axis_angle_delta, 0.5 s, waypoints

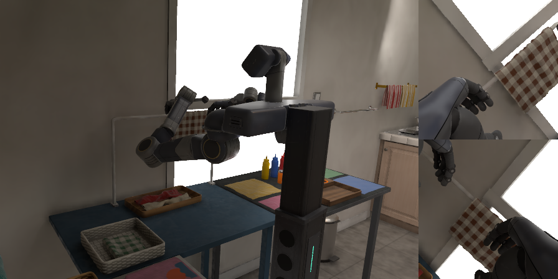R 533 -225 436, 44 7 -89, 88 15 45, 41, tips 14 19 124, 21 75 126, 4 75 125, -13 75 122, -28 77 110. L 600 -33 449, 43 -19 -88, -81 35 -47, 41, tips 15 -19 124, 22 -75 126, 4 -75 125, -12 -76 122, -27 -78 109. Base. Camera -634 997 706, 68 -70 -22, -71 -70 4

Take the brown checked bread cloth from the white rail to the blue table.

right position: 12.3 -11.6 6.1; rotation: 0.03 -0.55 -0.84 15.3; gripper: 4.1; thumb: 0.0 0.0 0.0; index: 0.0 -0.1 0.0; middle: 0.0 0.0 0.0; ring: 0.0 0.0 0.0; little: 0.0 0.0 0.0
left position: 9.1 -9.9 4.6; rotation: -0.19 -0.53 0.82 12.3; gripper: 4.1; thumb: 0.0 0.0 0.0; index: 0.0 0.0 0.0; middle: 0.0 0.0 0.0; ring: 0.0 0.1 0.0; little: 0.0 0.0 0.0
base: 0.0 0.0 0.0
